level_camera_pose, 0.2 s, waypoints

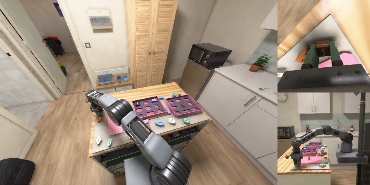R -330 645 481, 0 100 0, 23 0 97, 29. Base. Camera 1581, 0 66 75, 100 0 0
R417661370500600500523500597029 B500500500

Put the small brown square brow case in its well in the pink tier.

R422654370501600500523500597019
